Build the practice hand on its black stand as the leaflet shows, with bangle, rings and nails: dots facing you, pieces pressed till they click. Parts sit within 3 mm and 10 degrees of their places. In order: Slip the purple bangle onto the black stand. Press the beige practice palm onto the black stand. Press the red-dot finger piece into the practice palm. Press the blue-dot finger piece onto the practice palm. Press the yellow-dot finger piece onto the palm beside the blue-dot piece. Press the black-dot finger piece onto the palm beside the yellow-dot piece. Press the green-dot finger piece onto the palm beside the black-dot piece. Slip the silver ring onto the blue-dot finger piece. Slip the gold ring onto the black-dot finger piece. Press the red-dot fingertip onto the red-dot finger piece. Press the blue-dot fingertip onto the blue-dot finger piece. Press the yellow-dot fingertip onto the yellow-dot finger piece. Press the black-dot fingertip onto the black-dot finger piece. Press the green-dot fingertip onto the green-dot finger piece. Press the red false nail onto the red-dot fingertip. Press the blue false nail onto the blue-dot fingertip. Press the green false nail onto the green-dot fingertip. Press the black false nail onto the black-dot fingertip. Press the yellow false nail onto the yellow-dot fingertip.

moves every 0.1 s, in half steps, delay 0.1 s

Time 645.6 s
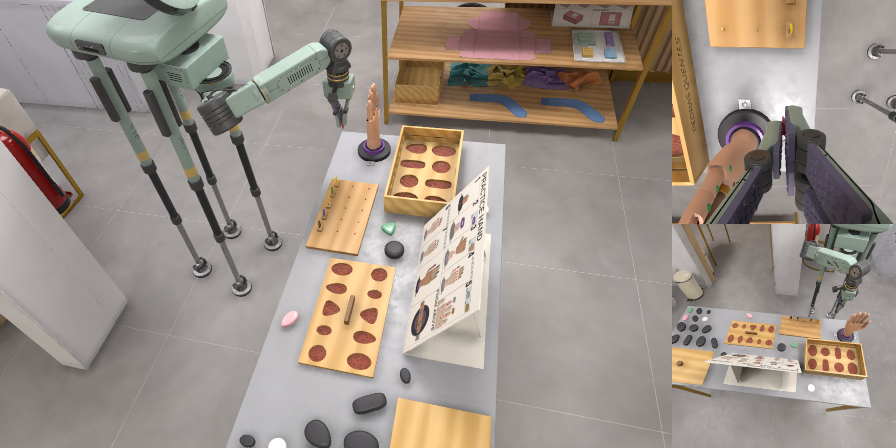C548 R476727556499600500403499525002e399686521

R555442587
R556444585500498500500e581476562
R558446581e589498561
R556456573e582504560
R553470565e566500561
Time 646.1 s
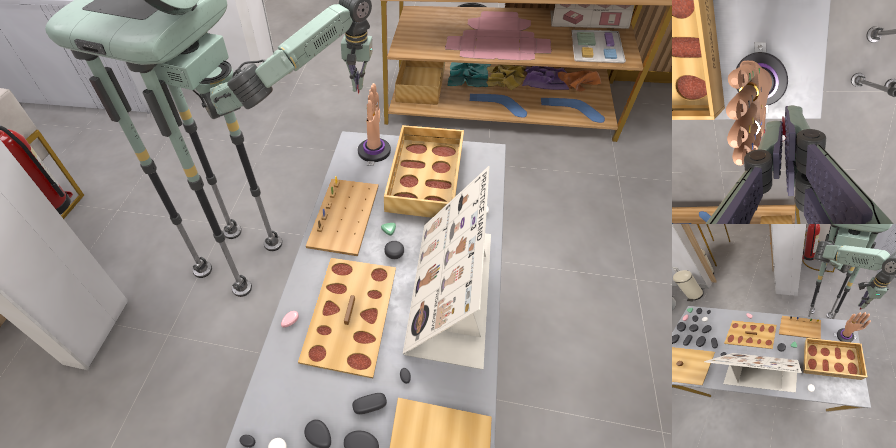C548 R492710581497600501403497524002e420679537

R544498553
R531528537
R520552519
R507564505
R500562500
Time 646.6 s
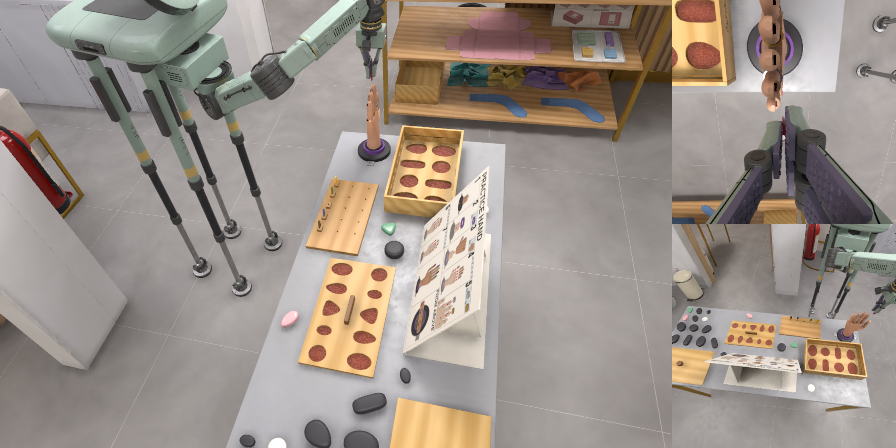C548 R502712593497600500403497524002e432681547

R500552498
R500530500
hold
hold
hold
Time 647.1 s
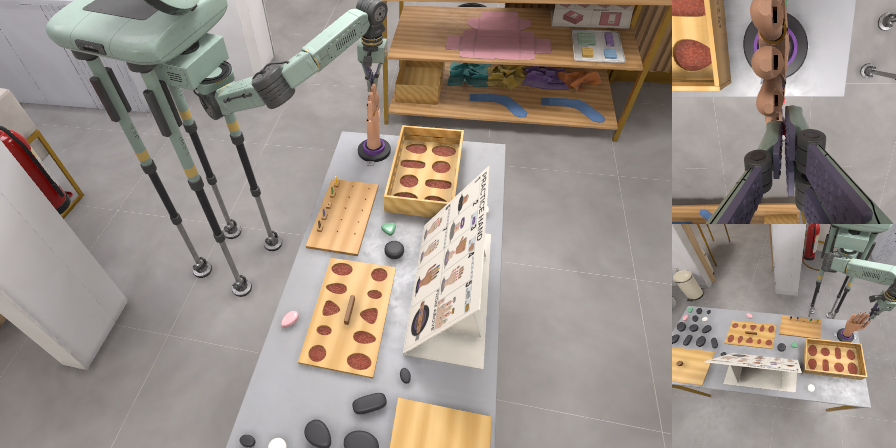C548 R502723593498600501403498524002e432685543

R506502497
R509504494
R508504497
hold
hold
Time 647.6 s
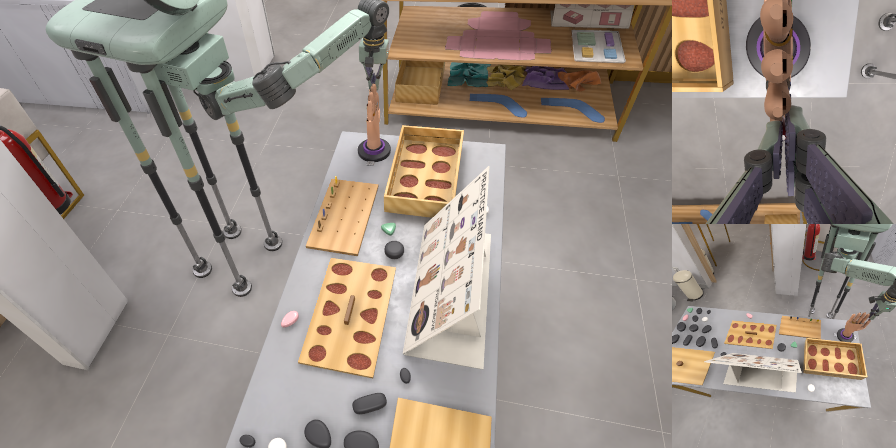C548 R503723592498600501403497524002e432686543

R500502500
R500508500
R500512500
R500516500
R500518500
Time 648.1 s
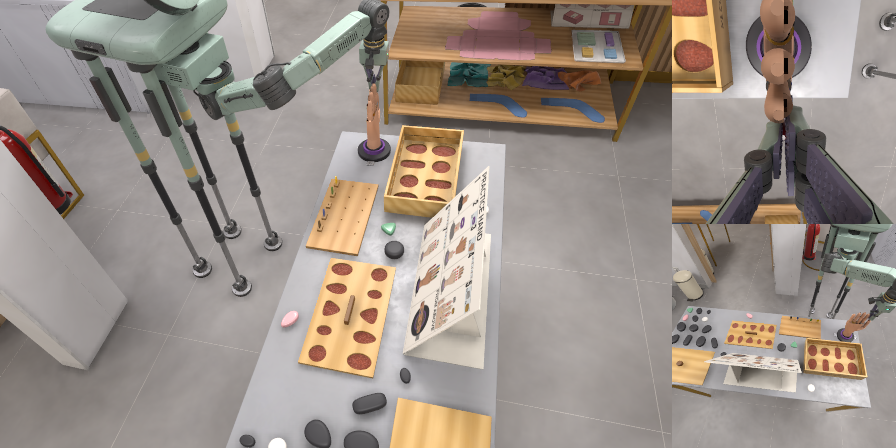C548 R503725593498600501403498524002e432686543

R500518500
R502522498500500502500
R502522498
hold
R502512498
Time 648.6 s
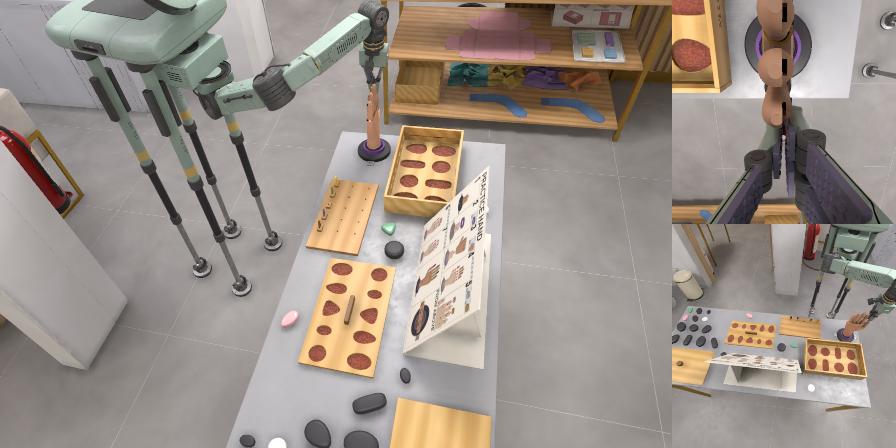C548 R503726593498600501403497524002e433687542

R502506498
R502500500
R502498500
R500496500
hold
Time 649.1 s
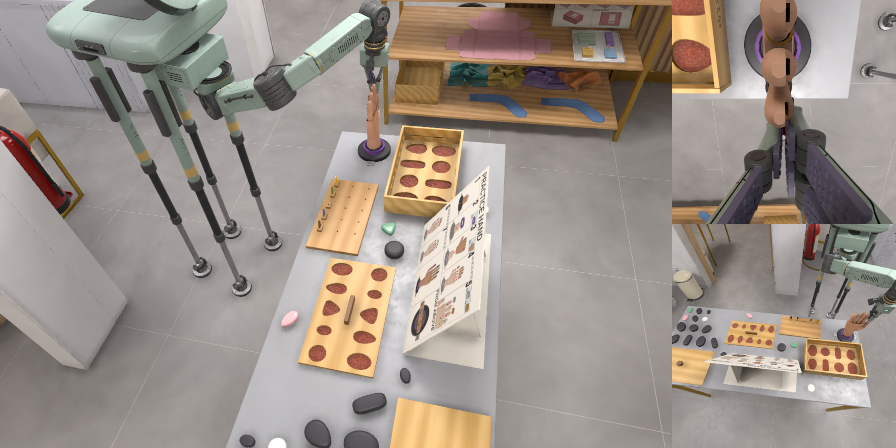C548 R503726593497600501403497524002e433687543

hold
R500496500500500500510
R500496500500500500507
hold
hold
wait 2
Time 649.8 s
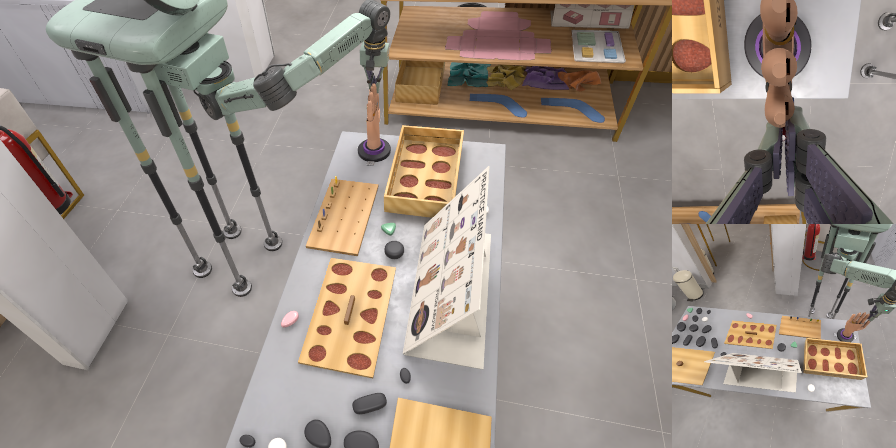C548 R503726593497600501403497524004e433687543

R500500500
hold
R500490500
R500468500
R500446500
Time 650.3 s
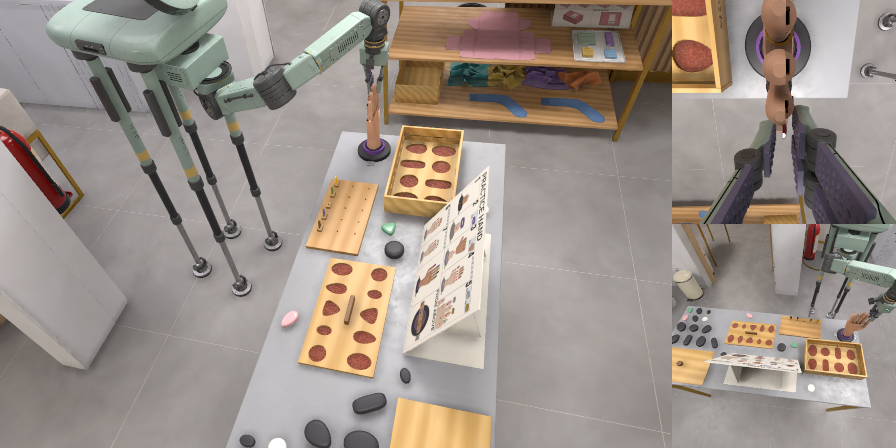C548 R503724592497600501403497524013e433686543

R500436500
R499434496
R494438487
R486454470500500500503
R476476449e473496473
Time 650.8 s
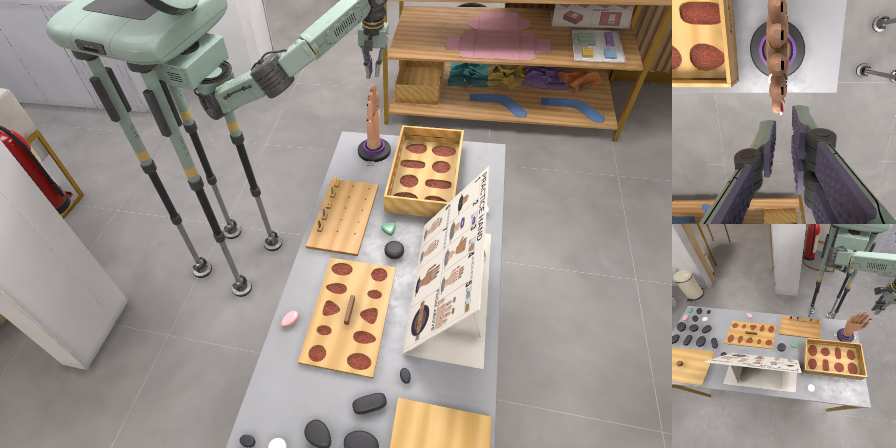C548 R503708591497600501403497524013e432680548

R466500429e458508449
R459514412500500498500e446514437
R453524401
R453528401
R454534407498502500500
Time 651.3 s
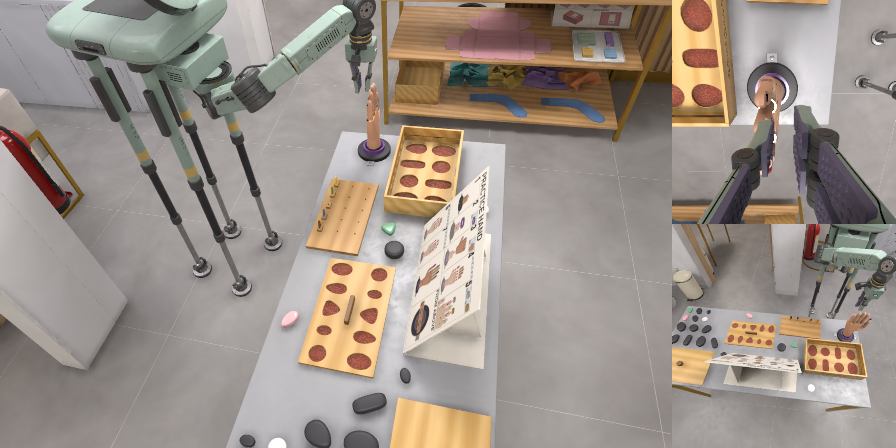C548 R493709570499600501403498524016e419681535

R455546409
R457554410
R459560410500502500500e438546449
R457560410
R457558412
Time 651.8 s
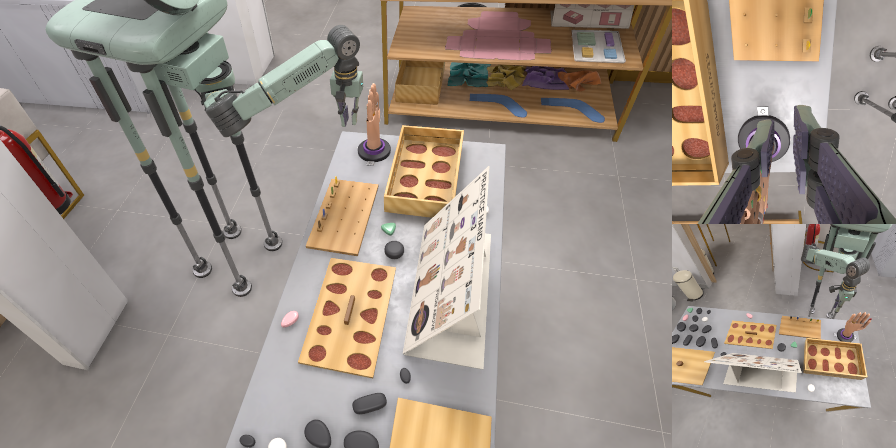C548 R481722546499600501403499526016e402689521

R457560410
R457560408500500498500
R459558412500502498500e433524480
R457560410e433510488
R457558412
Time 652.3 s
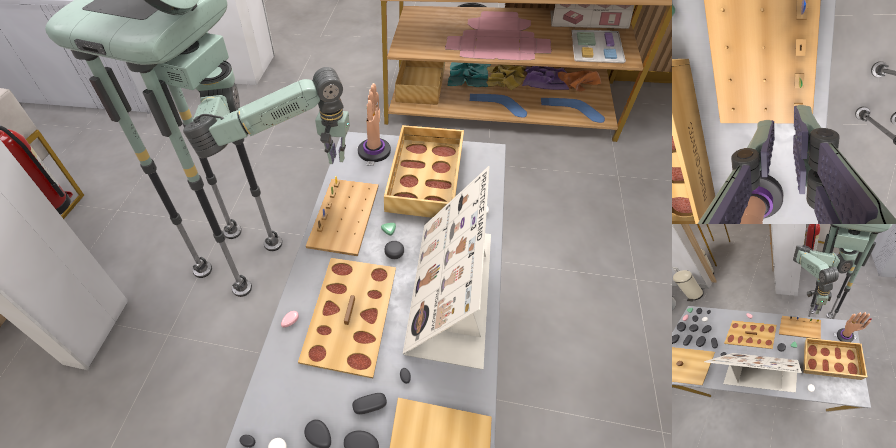C548 R470738523500600501404500527016e385699512

R459558412
R460560416
R463562423
R473560444
R484554468
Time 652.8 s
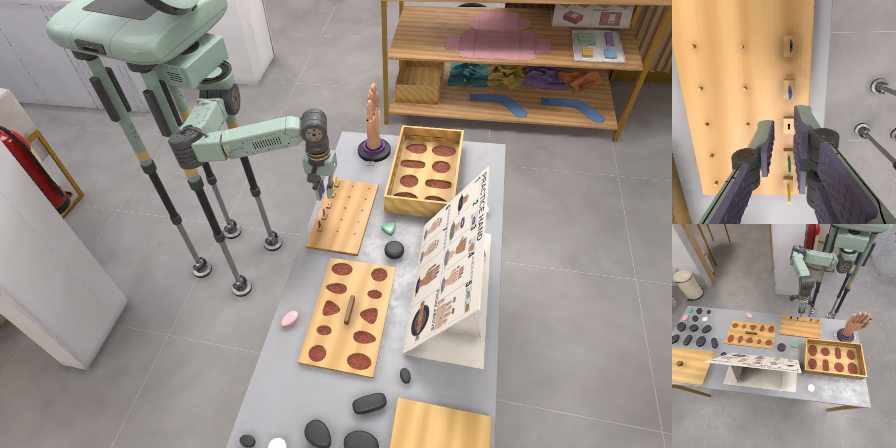C548 R460754502500600501404500527016e372706509

R495536487498500498500
R497518496
hold
hold
hold
R498510502
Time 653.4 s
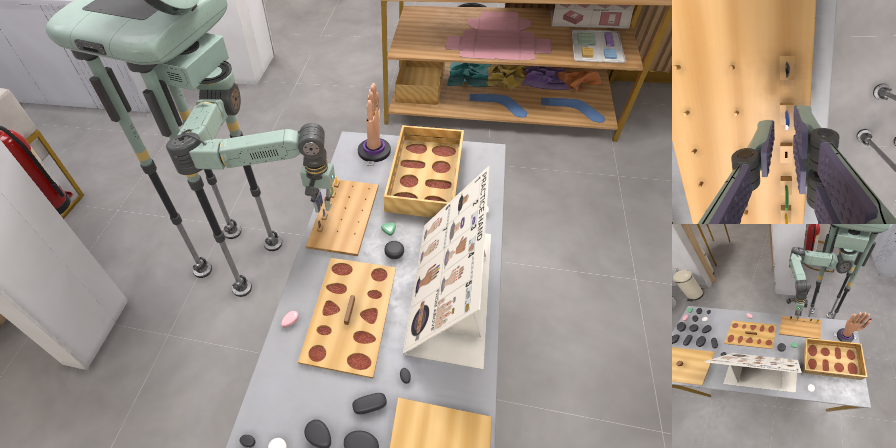C548 R459760499501600500404501527016e369710509

R496520503500498500500
R496524503
R498522500
R500514500
hold
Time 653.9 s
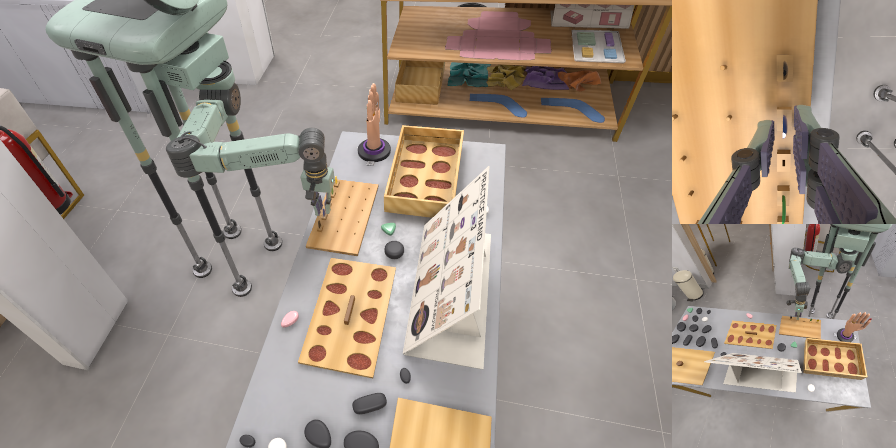C548 R458765499500600500403500526016e368712508

hold
R500500500500500500484
hold
hold
hold
hold
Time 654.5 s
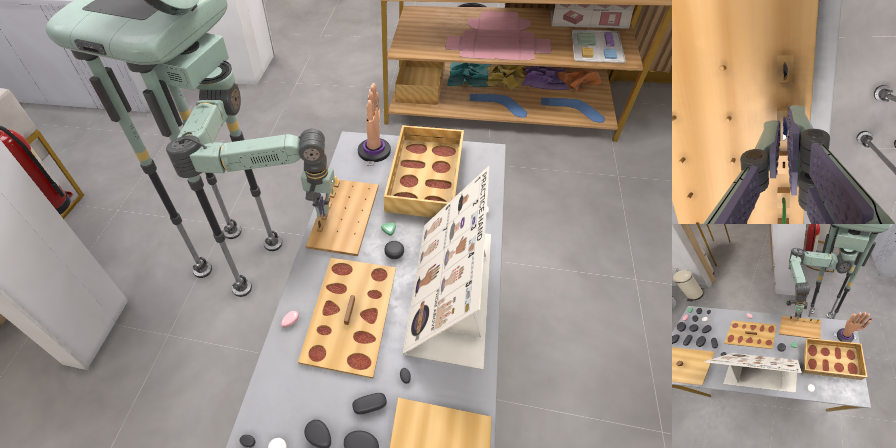C548 R458765499500600500403500526006e368713508

hold
hold
hold
hold
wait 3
R500476502
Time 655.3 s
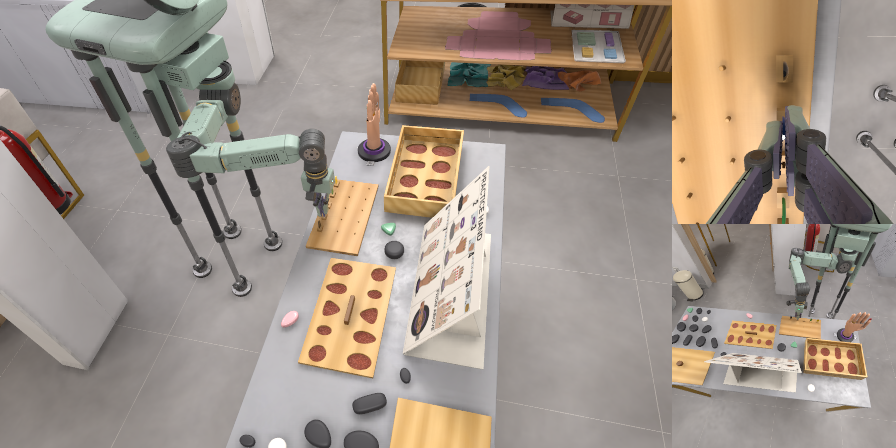C548 R458765499500600500403500526002e368713508

R503452504
R509436517
R517434536
R527436560
R537438577500500502500e542468508
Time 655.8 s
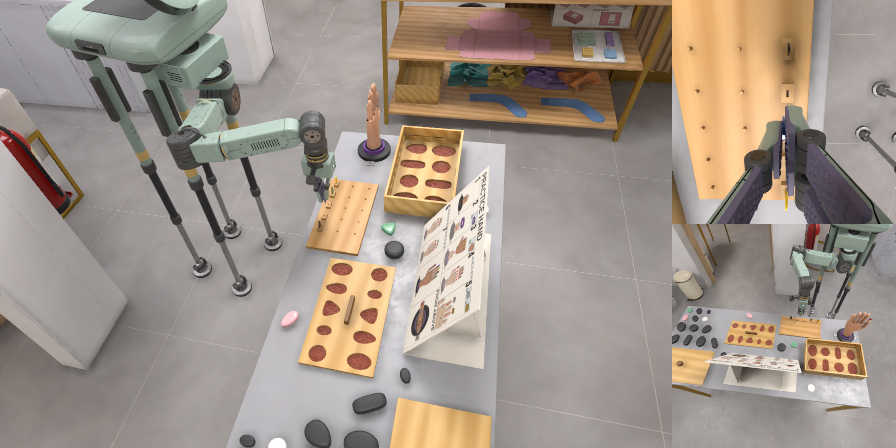C548 R461752504501600500403501526002e370707509

R542438586
R542440586
R543440588
R540442586502498502500
R542440586
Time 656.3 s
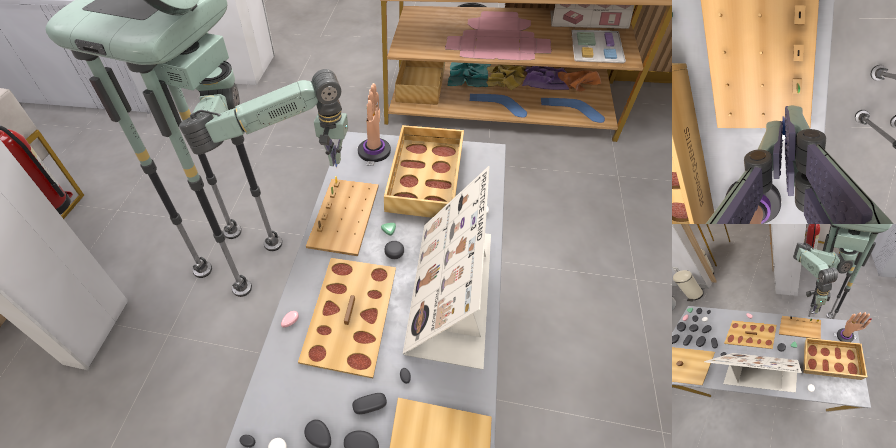C548 R471736527500600500403500526002e383697513

R542440586
R543438588
R543442588e566464537
R542442586500500502500e567468541
R543440588
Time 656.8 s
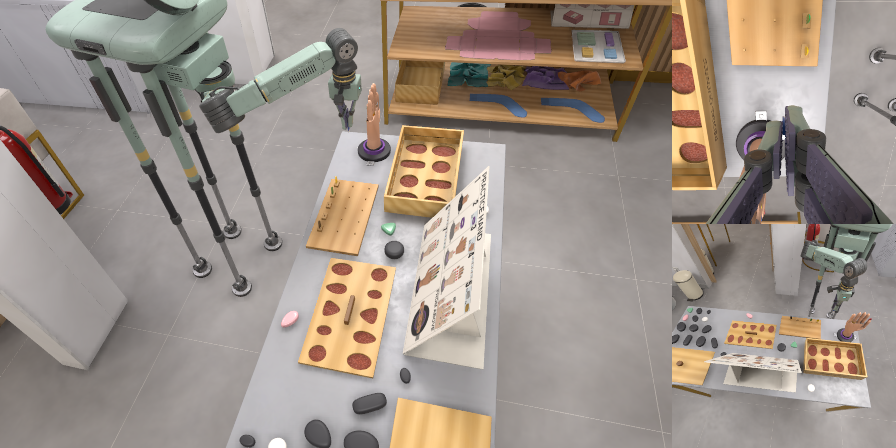C548 R482721549499600501403499525002e399686521

R542440586
R542440586500498500500
R542442586
R540446584
R537456577e557486557
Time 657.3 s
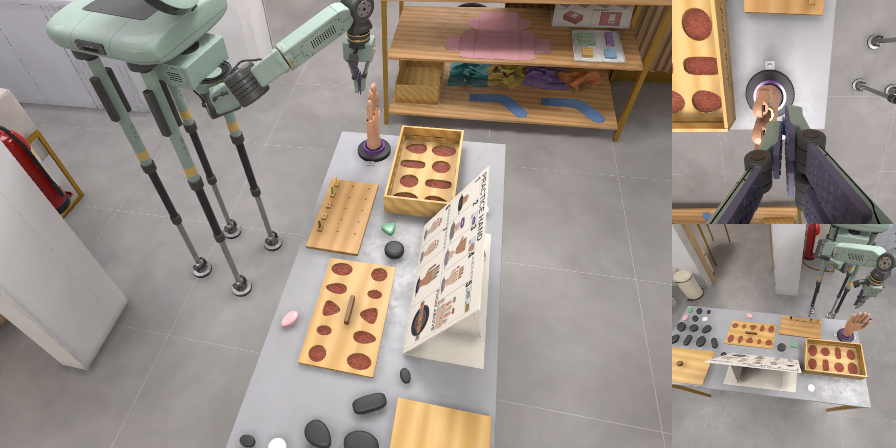C548 R493705571497600501403497524002e416677535

R530474562e551500543
R525506546
R516532534
R510544519
R503544508
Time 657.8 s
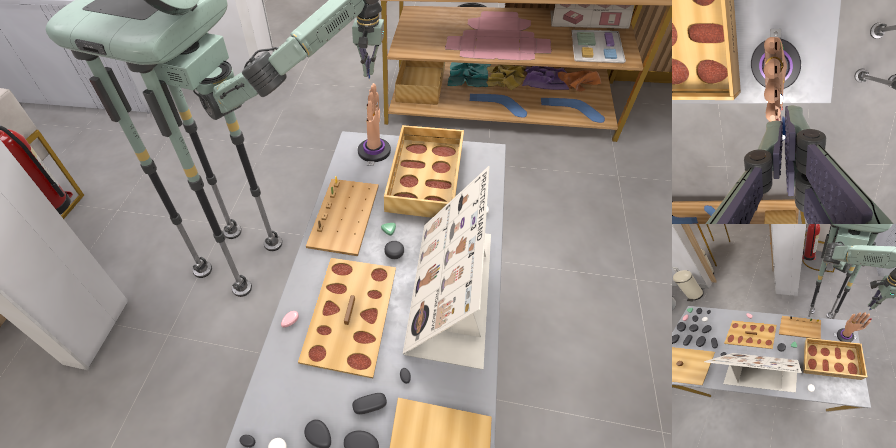C548 R500704585498600500403498524002e427676545

R500528500
hold
hold
hold
R508502499500500502500
R512504498
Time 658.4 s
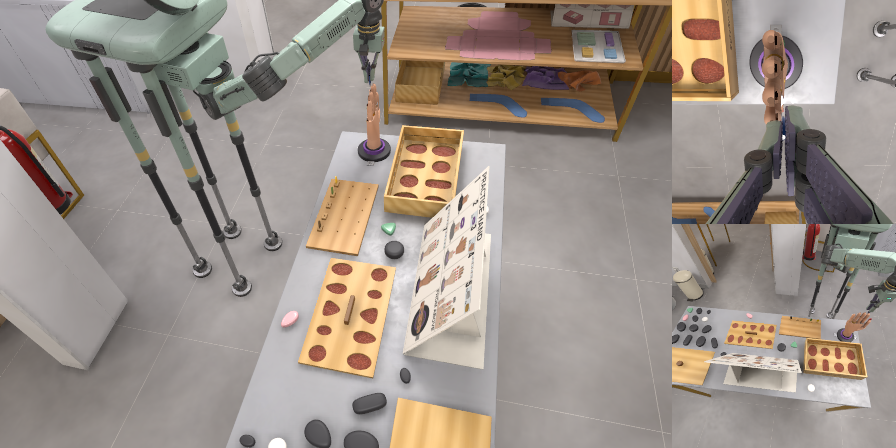C548 R500709585498600501403498524002e427679543

R510504498
R504502499
R500502500
R500504500
R500508500
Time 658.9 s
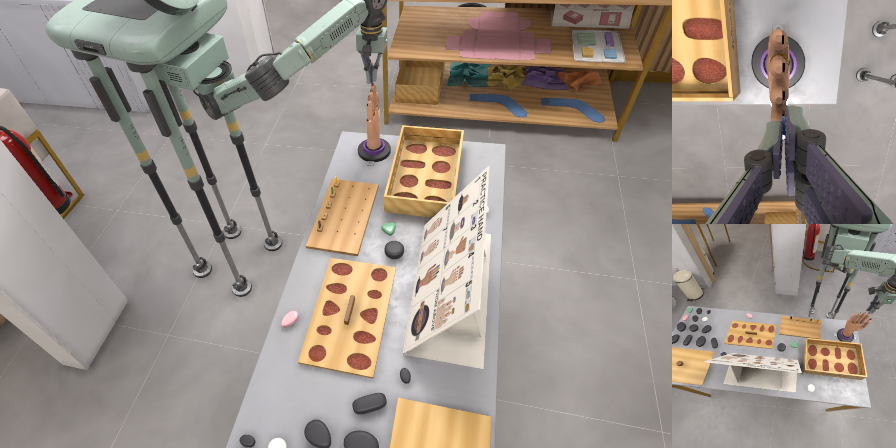C548 R502710585497600501403497524002e428679544

R500512500
R500516500
R500518500
R500518500
R502522500
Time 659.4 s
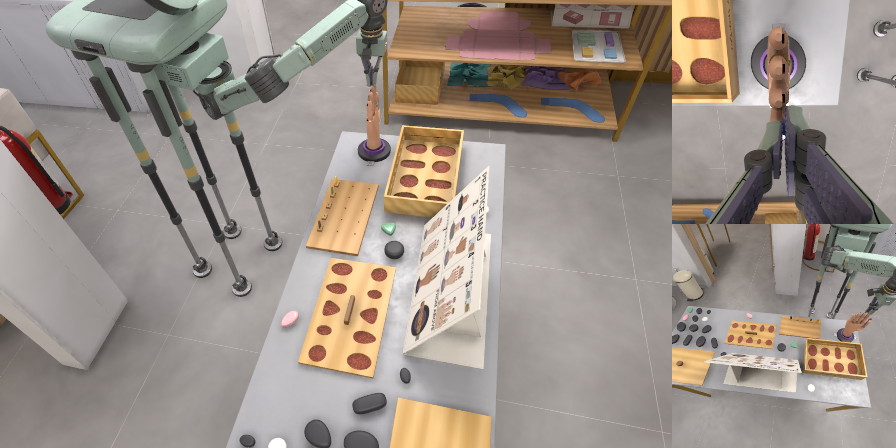C548 R501712585497600501403497524002e428680543

R502524500
R502520500
R504514499
R504506499
R502500500
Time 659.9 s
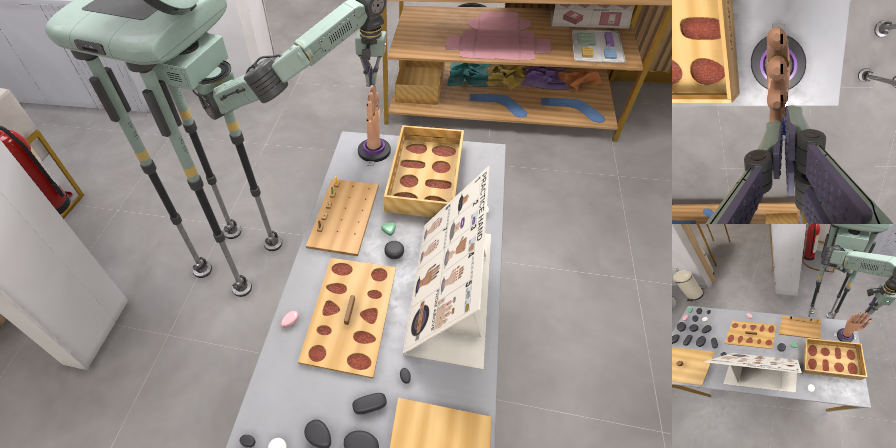C548 R501712585498600501403498524001e428680543

R502498500
R502496500
hold
hold
R500498500500500500510
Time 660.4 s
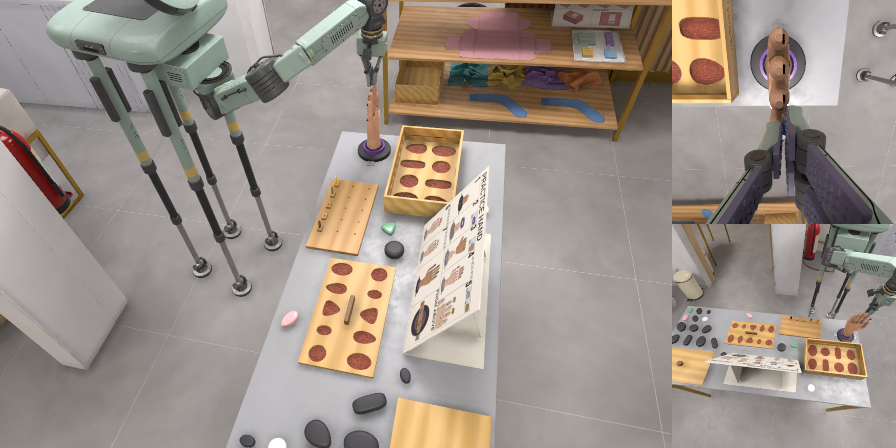C548 R502712585497600501403497524002e428680544

R500498500500500500507
hold
hold
R500496500
R500478500
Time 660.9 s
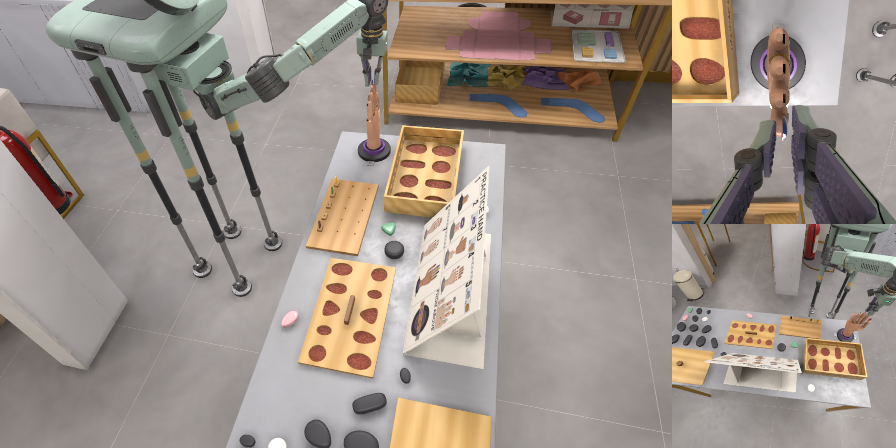C548 R502712585497600501403497524013e429680544

R500460498
R492452487
R483458473500500500503
R474482456
R467508441500500498500
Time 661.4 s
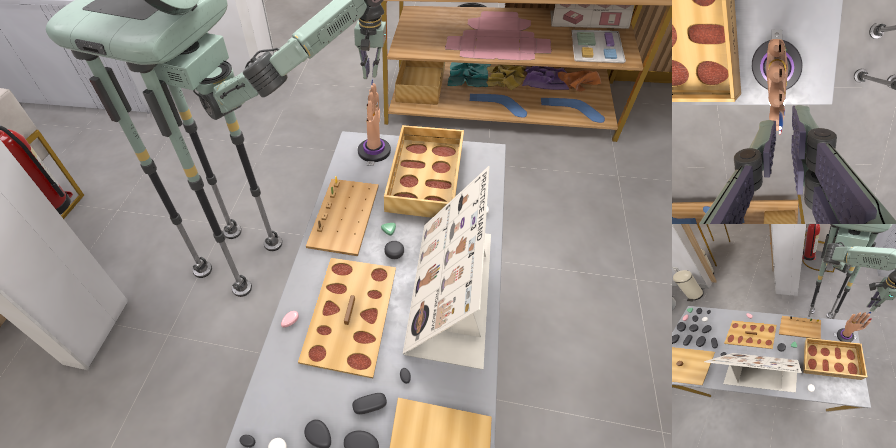C548 R500703582497600501403497524015e427677545

R461532430e448520438
R454544419e441530432
R452552417500502500500
R453556421
R455564423500502500500
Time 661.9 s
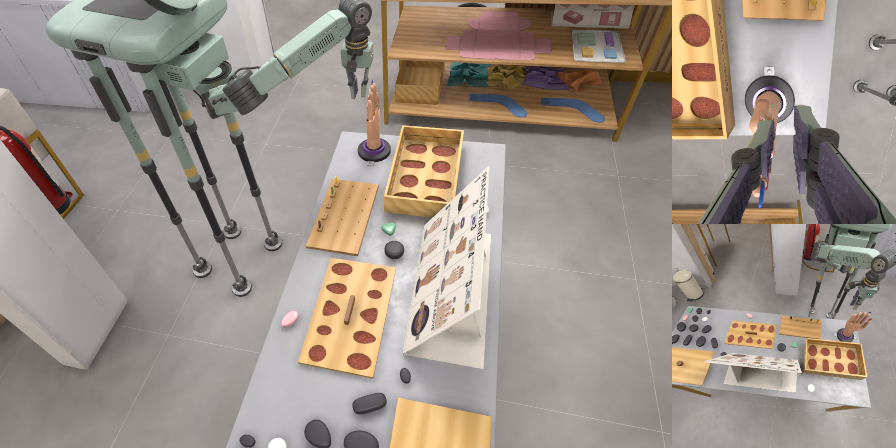C548 R491709566498600501403498524016e413681530

R458570426500502500500
R458576428500502498500
R459578432
R461576434e444548464
R461578432e445552467
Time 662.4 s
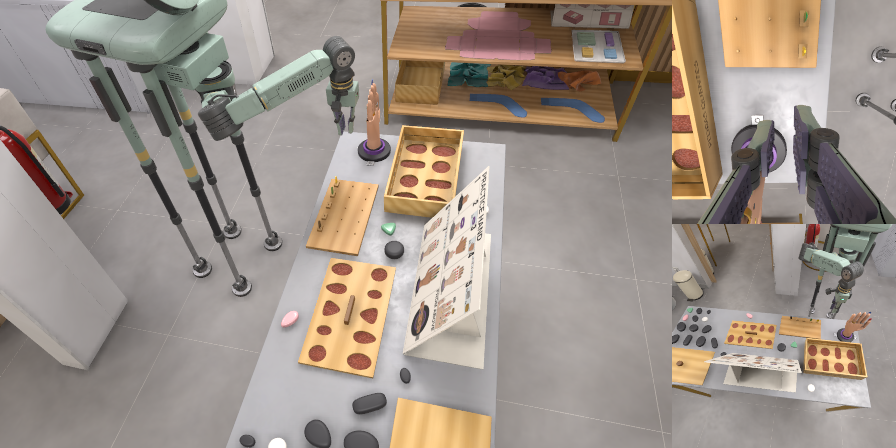C548 R478729545500600500403500526016e395691517

R461580430500502500500e440552471
R461578432e443548476
R462576436
R467574443498500498500
R476564460
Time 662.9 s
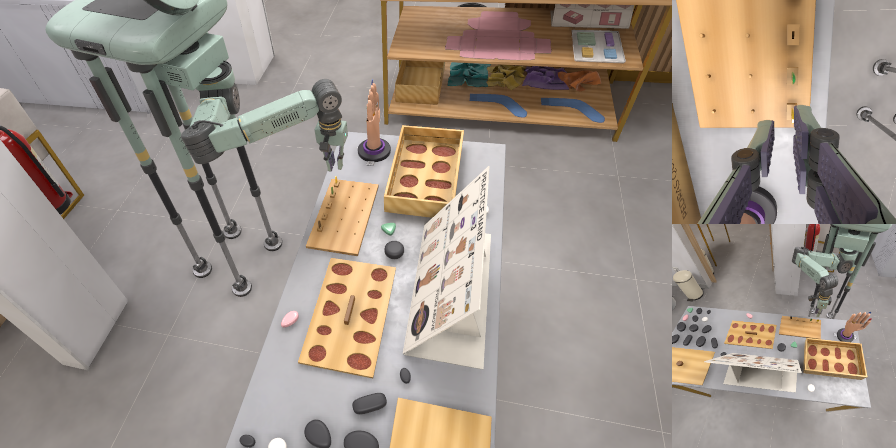C548 R469748529500600501404500527016e381704510

R488546482
R497526494
hold
hold
hold
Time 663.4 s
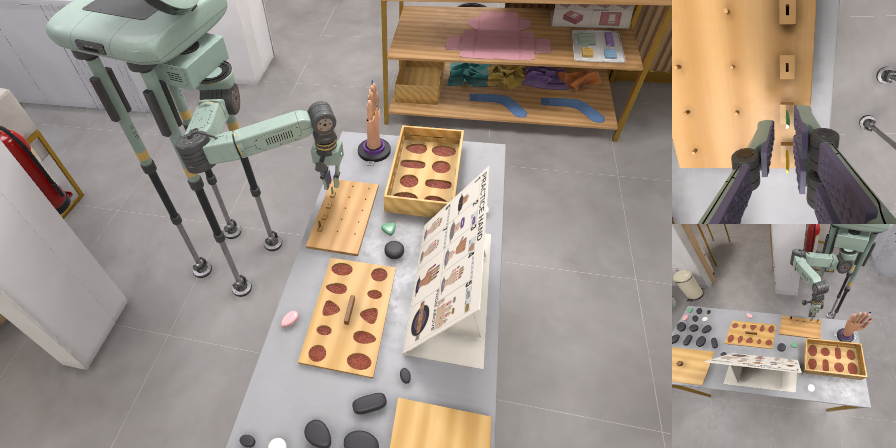C548 R465760522501600500404501527016e376710509

R496510503
R494522503500498500500
R496526501
R498522498
R500514500
hold
